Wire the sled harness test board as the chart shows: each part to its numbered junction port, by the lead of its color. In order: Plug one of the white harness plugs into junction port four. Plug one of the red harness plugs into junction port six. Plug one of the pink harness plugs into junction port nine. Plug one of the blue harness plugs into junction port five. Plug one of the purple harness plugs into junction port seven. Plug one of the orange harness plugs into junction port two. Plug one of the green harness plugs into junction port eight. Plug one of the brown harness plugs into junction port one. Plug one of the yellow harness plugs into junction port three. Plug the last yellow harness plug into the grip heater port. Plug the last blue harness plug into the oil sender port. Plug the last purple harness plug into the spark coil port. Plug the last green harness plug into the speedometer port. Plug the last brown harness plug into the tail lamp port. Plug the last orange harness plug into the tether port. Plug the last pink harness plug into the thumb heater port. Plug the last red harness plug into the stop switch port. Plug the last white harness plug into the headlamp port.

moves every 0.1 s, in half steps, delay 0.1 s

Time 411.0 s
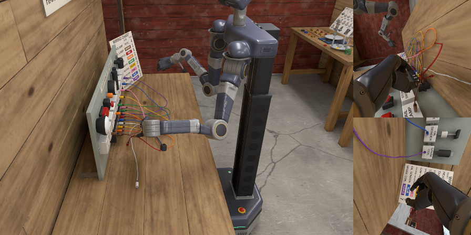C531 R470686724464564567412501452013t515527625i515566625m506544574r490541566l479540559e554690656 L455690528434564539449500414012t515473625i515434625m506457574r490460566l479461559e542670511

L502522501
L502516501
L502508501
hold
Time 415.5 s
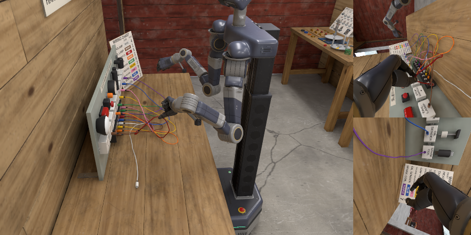C531 R470686724464564567412501452013t515527625i515566625m506544574r490541566l479540559e553690656 L483667534425564516479500402000t515462626i516448626m506455563r490457556l478458551e564683523

L525504503501496498500e523502506
L512500501e512498496
hold
hold
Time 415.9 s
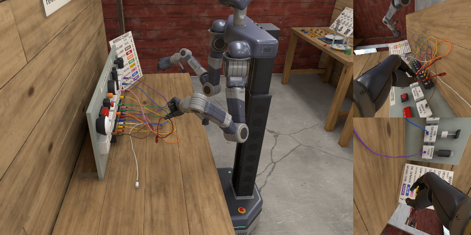C531 R470686724464564567412501452013t515527625i515566625m506544574r490541566l479540559e553690656 L487667534425564514482500402000t515462626i516448626m506455563r490457556l478458551e568683523

hold
hold
hold
hold
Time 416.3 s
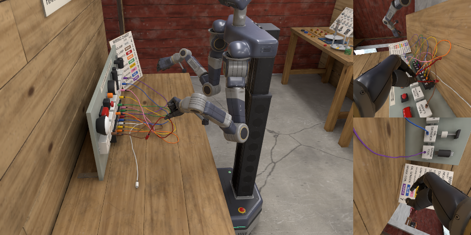C531 R470686724464564567412501452013t515527625i515566625m506544574r490541566l479540559e553690656 L487667534425564514482500402000t515462626i516448626m506455563r490457556l478458551e568683523

hold
hold
hold
hold
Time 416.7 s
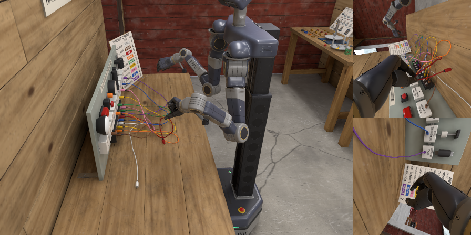C531 R470686724464564567412501452013t515527625i515566625m506544574r490541566l479540559e553690656 L487667534425564514482500402000t515462626i516448626m506455563r490457556l478458551e568683523

hold
hold
hold
hold
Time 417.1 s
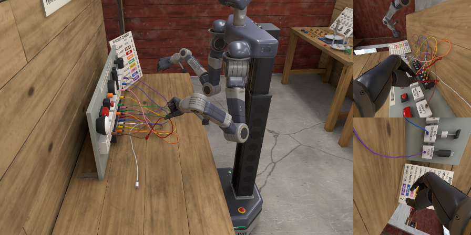C531 R470686724464564567412501452013t515527625i515566625m506544574r490541566l479540559e553690656 L487667534425564514482500402000t515462626i516448626m506455563r490457556l478458551e568683523

hold
hold
hold
hold
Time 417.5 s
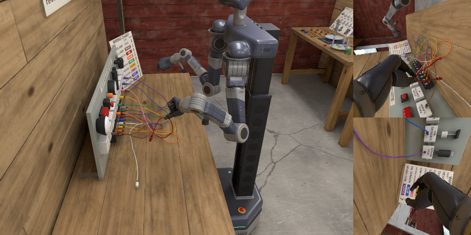C531 R470686724464564567412501452013t515527625i515566625m506544574r490541566l479540559e553690656 L487667534425564514482500402000t515462626i516448626m506455563r490457556l478458551e568683523

hold
hold
hold
hold
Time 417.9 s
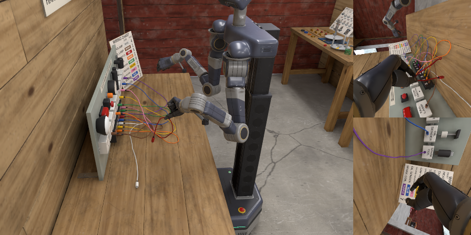C531 R470686724464564567412501452013t515527625i515566625m506544574r490541566l479540559e553690656 L487667534425564514482500402000t515462626i516448626m506455563r490457556l478458551e568683523

hold
hold
hold
hold
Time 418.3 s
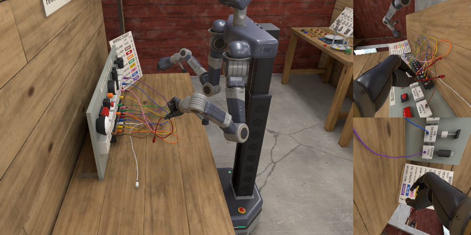C531 R470686724464564567412501452013t515527625i515566625m506544574r490541566l479540559e553690656 L487667534425564514482500402000t515462626i516448626m506455563r490457556l478458551e568683523

hold
hold
hold
hold
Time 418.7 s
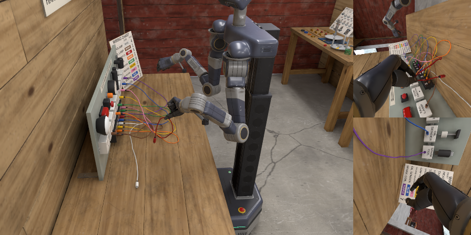C531 R470686724464564567412501452013t515527625i515566625m506544574r490541566l479540559e553690656 L487667534425564514482500402000t515462626i516448626m506455563r490457556l478458551e568683523

hold
hold
L505510486500488500500
L505522472500474500500
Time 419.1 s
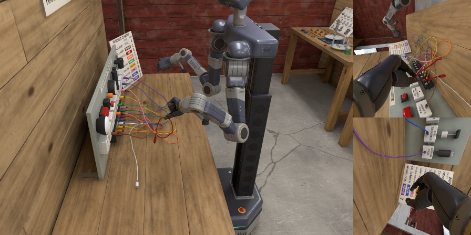C531 R470686724464564567412501452013t515527625i515566625m506544574r490541566l479540559e553690656 L487668534425564513483500402000t515462626i516448626m506455563r490457556l478458551e568684525

L505526465500468500500
L505528462498466499500
L504530459500464500500
L504532456499462502500
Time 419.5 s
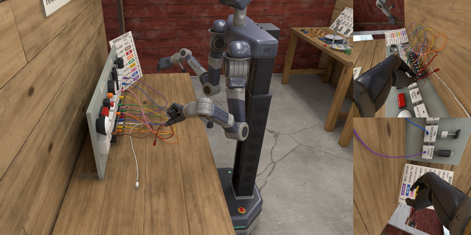C531 R470686724464564567412501452013t515527625i515566625m506544574r490541566l479540559e553690656 L488674525424565494508500400000t515462626i516448626m506455563r490457556l478458551e571688537

L504532456497462500500e490514566
L504530459500462500500e484510565
L503532461500464500500e490504559
L505532465500466500500
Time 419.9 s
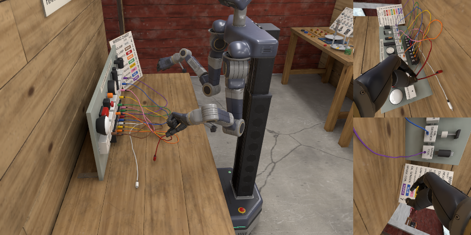C531 R470686724464564567412501452013t515527625i515566625m506544574r490541566l479540559e553690656 L488681514428564473536501407000t515462626i516448626m506455563r490457556l478458551e569690552

L511536478500470500500
L515542493498476499500
L517546507498482499500
L520550517500484500500e497486584
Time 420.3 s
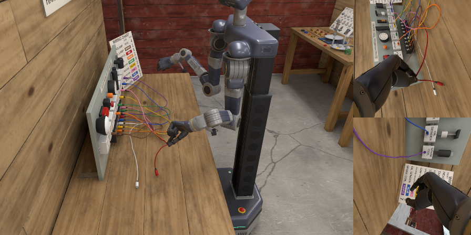C531 R470686724464564567412501452013t515527625i515566625m506544574r490541566l479540559e553690656 L490690510436564459554500416000t515462626i516448626m506455563r490457556l478458551e567689568

L522552518500486500500e500480580
L523550519500488500500e496476575
L525548520500492500500e493474566
L527546521500496500500e502476553
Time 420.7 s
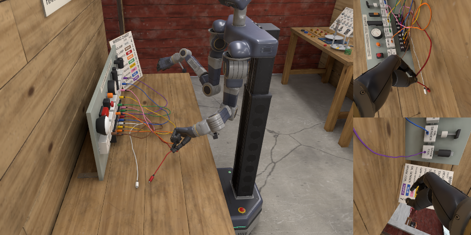C531 R470686724464564567412501452013t515527625i515566625m506544574r490541566l479540559e553690656 L495702514440564452562500422000t515462626i516448626m506455563r490457556l478458551e566684585

L528544522e511478544
L532544525e508480540
L532544525
L530544524
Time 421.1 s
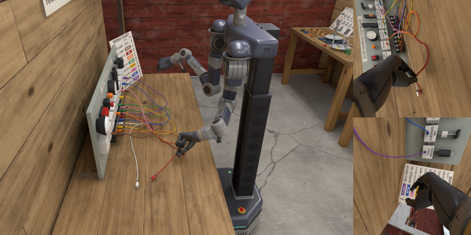C531 R470686724464564567412501452013t515527625i515566625m506544574r490541566l479540559e554690656 L501712519440564452563500422000t515462626i516448626m506455563r490457556l478458551e568679594

L527540521
L525532517
L515518510
hold
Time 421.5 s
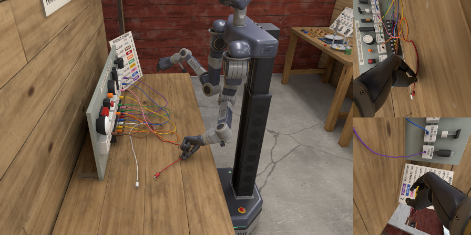C531 R470686724464564567412501452013t515527625i515566625m506544574r490541566l479540559e553690656 L506720523440564452563500422000t515462626i516448626m506455563r490457556l478458551e568676598

hold
hold
hold
hold
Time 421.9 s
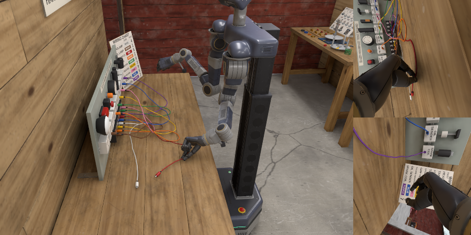C531 R470686724464564567412501452013t515527625i515566625m506544574r490541566l479540559e553690656 L506720524440564452563500422000t515462626i516448626m506455563r490457556l478458551e568676598

L502500497
hold
hold
L501500498
hold
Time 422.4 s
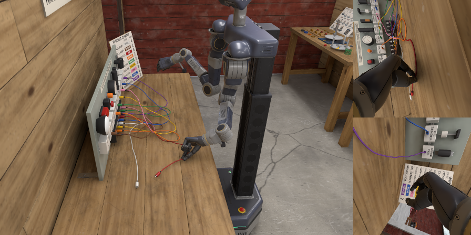C531 R470686724464564567412501452013t515527625i515566625m506544574r490541566l479540559e553690656 L506720523440564452563500422000t515462626i516448626m506455563r490457556l478458551e568676598

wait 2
Lt501484495i502512496
Lt501492497i501505498m500501503r500502502l500501501
Lt500504498i499493500m500501506r500501503l501502506
Lt500510498i498483501m500502509r500501506l501502505
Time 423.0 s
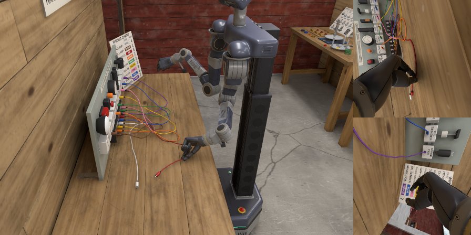C531 R470686724464564567412501452013t515527625i515566625m506544574r490541566l479540559e553690656 L506720523440564452563500422000t515464626i516448626m506456565r490458557l478460552e568677598

Lt500510498i499484499m500501508r500501505l500501504
Li499489499m500500505
Lt500503500i500498499r500500502l500500502
Lm500499501r500500502
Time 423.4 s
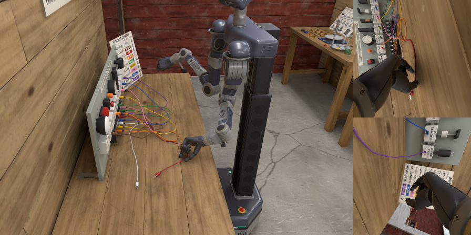C531 R470686724464564567412501452013t515527625i515566625m506544574r490541566l479540559e553690656 L506720523440564452563500422013t515473624i515433625m506457573r490459562l478461557e568677598

hold
Lr500500502l500500502
Lr500500502
hold
Lr500501501
L503492500500498500500l501500500
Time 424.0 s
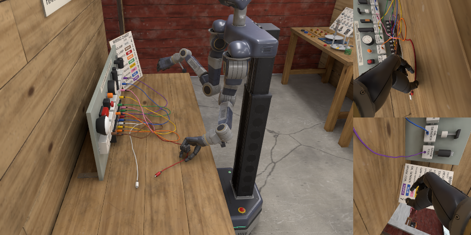C531 R470686724464564567412501452013t515527625i515566625m506544574r490541566l479540559e553690656 L506720523440564452563500422013t515473624i515433625m506456574r490459566l478461559e568677598

L501466498500496500500
L498442496500494500500e496496509
L488434489500494500500e494502498
L474440474500492500500e499516477
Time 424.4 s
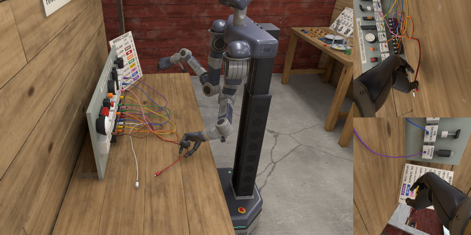C531 R470686724464564567412501452013t515527625i515566625m506544574r490541566l479540559e553690656 L505709522443564449566500425013t515473624i515433625m506456574r490460566l479461559e567676599

L453458452500492500500e502534445
L436474438500492500500e503544419
L429482430500492500500
L429486428500492503500
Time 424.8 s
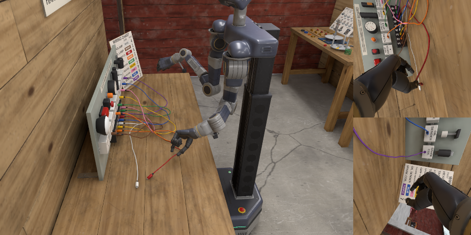C531 R470686724464564567412501452013t515527625i515566625m506544574r490541566l479540559e553690656 L492703510447565446571499429013t515473624i515433625m506456574r490460566l479461559e568685582

L429488430500492503500
L437498441499494502500
L455520456499494502500
L474540474499492502500
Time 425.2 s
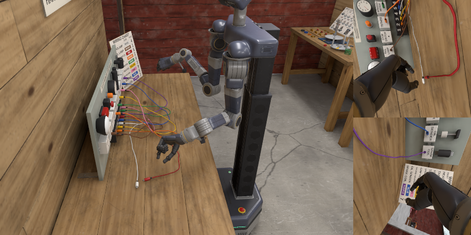C531 R470686724464564567412501452013t515527625i515566625m506544574r490541566l479540559e553690656 L479703497449565443574500433013t515473624i515433625m506456574r490460566l479461559e569690562

L488548489499492502500
L498546499
L502528501500498500500
L502510501
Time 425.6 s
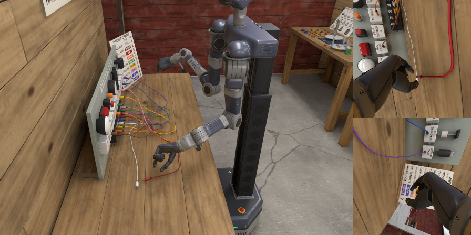C531 R470686724464564567412501452013t515527625i515566625m506544574r490541566l479540559e554690656 L477712495451565441577500436013t515473624i515433625m506456574r490460566l479461559e569689563

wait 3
L503500500
hold
L495500494500508500500
L482500485500522500500
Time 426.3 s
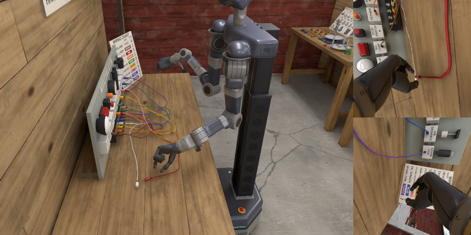C531 R470686724464564567412501452013t515527625i515566625m506544574r490541566l479540559e554690656 L477713495451565441577500436013t515473624i515433625m506456574r490460566l479461559e569690561

L476498478500530500500
L476498476500530500500
L476498478500530503500
L476498478500530503500e494486415
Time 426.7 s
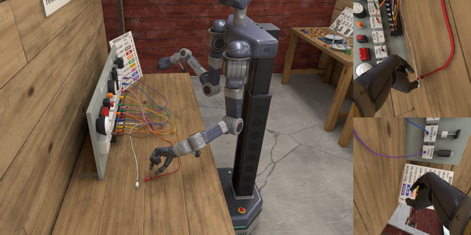C531 R470686724464564567412501452013t515527625i515566625m506544574r490541566l479540559e553690656 L471713491440565453561499421013t515473624i515433625m506456574r490460566l479461559e567689544

L478498479500528500500
L481498479500526500500
L485498487500520500500
L493498493500510500500
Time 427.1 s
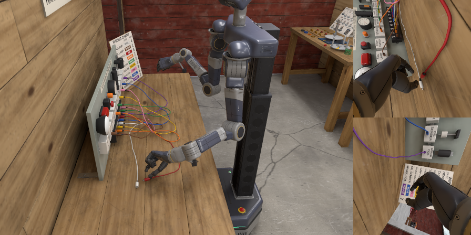C531 R470686724464564567412501452013t515527625i515566625m506544574r490541566l479540559e554690656 L465713487431564467543500410013t515473624i515433625m506456574r490460566l479461559e565685529

L498498499
hold
hold
hold
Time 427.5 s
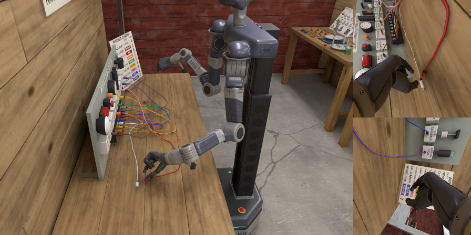C531 R470686724464564567412501452013t515527625i515566625m506544574r490541566l479540559e554690656 L465713486430564469541500409013t515473624i515433625m506456574r490460566l479461559e564685528

hold
L500498500500502500500
L502504501
L502516501
L502528501500498500500
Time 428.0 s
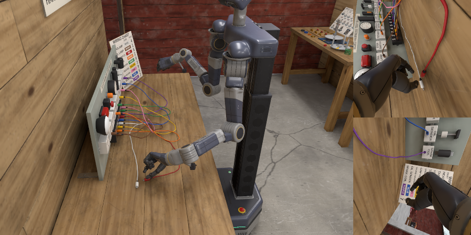C531 R470686724464564567412501452013t515527625i515566625m506544574r490541566l479540559e554690656 L464714486430565469540500408013t515473624i515433625m506456574r490460566l479461559e564685527

L502530501
L503524502
L502518501
L502514501
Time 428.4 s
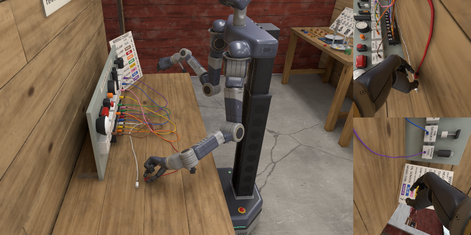C531 R470686724464564567412501452013t515527625i515566625m506544574r490541566l479540559e554690656 L464720487430565469541500409013t515473624i515433625m506456574r490460566l479461559e564685529

hold
hold
Lt501495499i501505499
Lt501489497i501511497m500500497r500500497l500500498
Lt502484496i502516496
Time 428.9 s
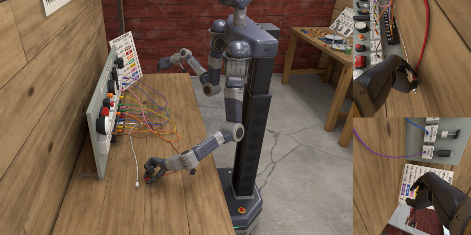C531 R470686724464564567412501452013t515527625i515566625m506544574r490541566l479540559e554690656 L464721487430564469541500409011t515471624i515434625m506456574r490460566l479461559e564685529

Li502513496m500500497r500500497l501500497
Lt501492498i501508498m500500497r500500497
Lt501491498i502509497m500500497r500500497l501499498
Lt501491497m500500497r500500497l500500498
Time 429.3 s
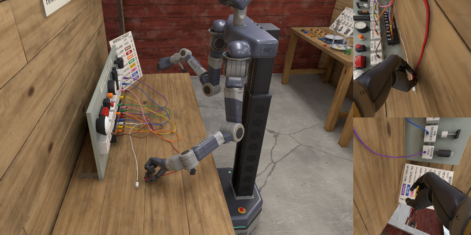C531 R470686724464564567412501452013t515527625i515566625m506544574r490541566l479540559e554690656 L465721487430565469541500409001t515465623i516441624m506456569r490460562l479461556e564685529

Lt501489497i502511497m500500497r500500497l500500498
Lm500500497l500500498
Li501512496m500500497r500499497l500499498
L500488500t502488497i502513496m500500497l500499498
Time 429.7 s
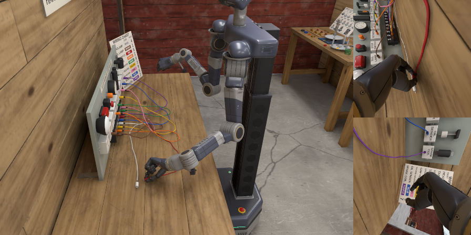C531 R470686724464564567412501452013t515527625i515566625m506544574r490541566l479540559e554690656 L465721487430564469541500409001t515465623i516441624m507456566r491460559l479460554e564685529

L500470500500502500500
L501442498499504502500t502491497i502509497m500499498r499499499l500499498
L503416500499506502500t500496499i500504499
L502400501500508500500m500499500r499498499
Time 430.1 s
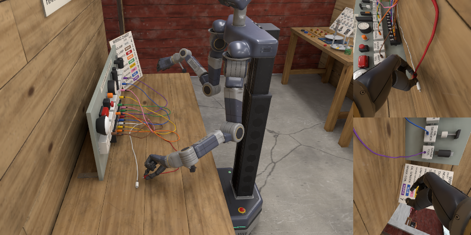C531 R469686724464564567412501452013t515527625i515566625m506544574r490541566l479540559e554690656 L464712487429564470539500408001t515465623i517441625m507456563r490459557l479459551e564684526

L500394503500510500500e495480455
L496400517500510500500t501495498i501505498e496480458
L491414533500510500500i501506498l500500501
L481428558502510501500t501496499i501505499
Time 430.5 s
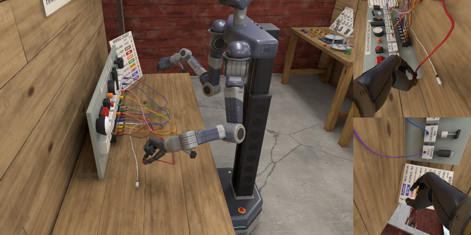C531 R470686724464564567412501452013t515527625i515566625m506544574r490541566l479540559e553690656 L464690489428564475533499405002t515465623i516441625m507455563r490457556l478459551e562680518

L473440576502510501500t501495499
L469450589500510500500
L469454593500510500500i501506498m500500501
L466464593499510502500
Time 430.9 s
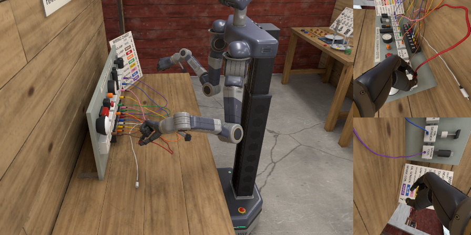C531 R470686724464564567412501452013t515527625i515566625m506544574r490541566l479540559e553690656 L457678506426565481525500403002t515465623i516440625m507455563r490457556l478458551e557679518

L465476595500510503500e475494497
L461488597502510501500
L458498598500510500500t501493498r500500501
L456506594500510500500
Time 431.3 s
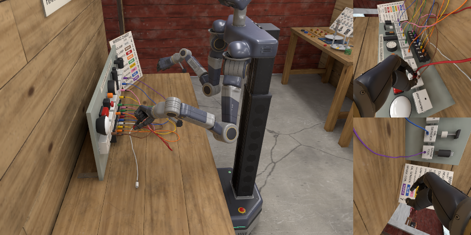C531 R470686724464564567412501452013t515527625i515566625m506544574r490541566l479540559e553690656 L449673528425565486518500402002t515466624i516441625m507455564r490457556l478458551e551679518

L453508587502510501500t501492498i501508498
L449512572502510501500t501490498i501510497m500500499r500500499
L444516551499510502500t501489497i501511496l500500499
L449516530t502487496i502513495r500499499
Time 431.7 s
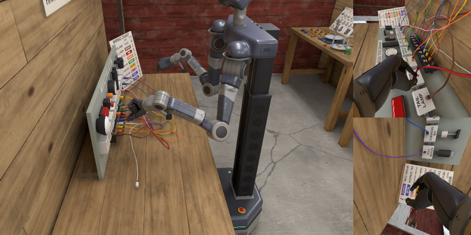C531 R470686724464564567412501452013t515527625i515566625m506544574r490541566l479540559e553690656 L437676546424565492510500401002t515465624i516441625m507455563r490457557l478459552e541676519

L458512517502504501500t502486495i502514495
L474508506t502485495
L489502502t502489496i502511496
L500500500499500502500t501494498i501506498
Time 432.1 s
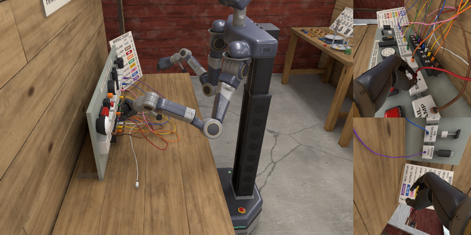C531 R469686724464564567412501452013t515527625i515566625m506544574r490541566l479540559e553690656 L429679549424565494508500400001t515464624i516441625m507455563r490457556l478459551e536674519

Lt501495498
Ll501500501
L500498500i501506498m500500501r500501500
Li501505498
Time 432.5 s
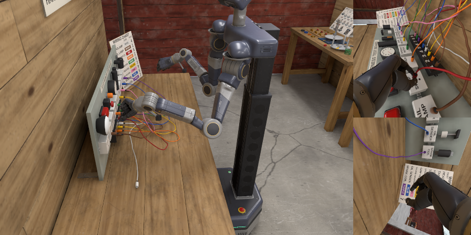C531 R470686724464564567412501452013t515527625i515566625m506544574r490541566l479540559e554690656 L429679549424564494508500400002t515466624i516441625m507455563r490457556l478459551e537674519

hold
hold
hold
hold
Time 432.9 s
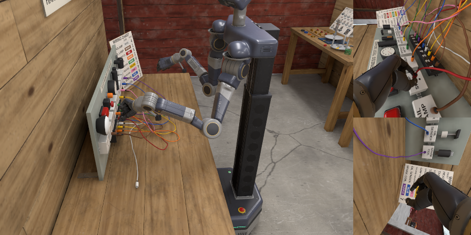C531 R470686724464564567412501452013t515527625i515566625m506544574r490541566l479540559e553690656 L429679549424564494508500400002t515465624i516441625m507455564r490458556l478459552e536674519

L503498502
hold
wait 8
L497510500501498496500
L493520500501496491500
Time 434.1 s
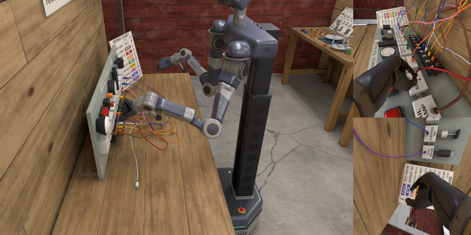C531 R470686724464564567412501452013t515527625i515566625m506544574r490541566l479540559e553690656 L429679550424565494508500400002t515465624i516441625m507455564r490458556l478459552e536674519

L491522499501496491500
L493520500500496493500t502494499
L493514500501496496500
L493506500
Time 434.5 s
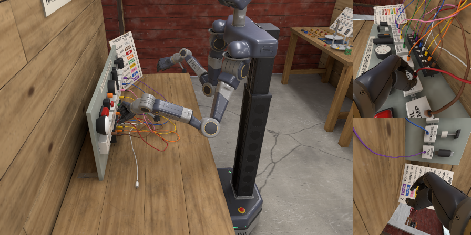C531 R470686724464564567412501452013t515527625i515566625m506544574r490541566l479540559e553690656 L427684549429569492511500401002t515465624i516441625m507455564r490458556l478459552e534673519

L496500499
L497498500
L498498499
L497498498
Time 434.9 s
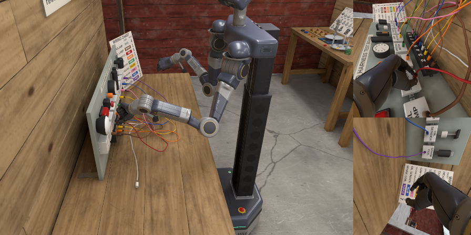C531 R470686724464564567412501452013t515527625i515566625m506544574r490541566l479540559e554690656 L425685549429570492512500401002t516465624i516441625m507455564r490458556l478459552e533672519

L496498499
L496498499
L496496499
L494496498t500493498i500506499
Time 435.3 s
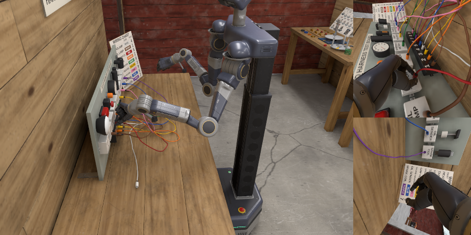C531 R470686724464564567412501452013t515527625i515566625m506544574r490541566l479540559e554690656 L424685549429570492511500401002t516465624i516441625m507455564r490458556l478459552e532672519

L495498497t501491497i501508498
L495498497t500490496i501509497m500500499r500499500
Lt500488496i502511496l500500499
Lt500487496i502513496r500499499
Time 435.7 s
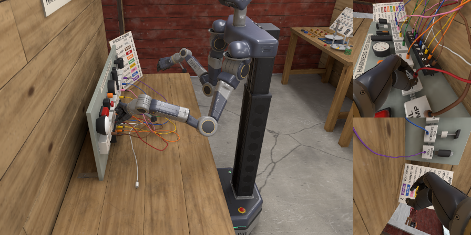C531 R470686724464564567412501452013t515527625i515566625m506544574r490541566l479540559e553690656 L423684549429570492511500401001t517465624i516441625m507455563r490457557l478459552e531671519

Lt500486495i502514495
hold
hold
L497502498
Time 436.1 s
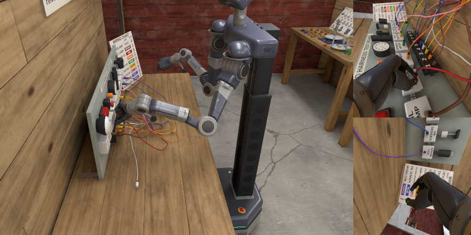C531 R470686724464564567412501452013t515527625i515566625m506544574r490541566l479540559e553690656 L423684549429570492511500401001t517464624i516442625m507455563r490457556l478459551e531671519

L497504498
L495502497
L493502495
L493500495
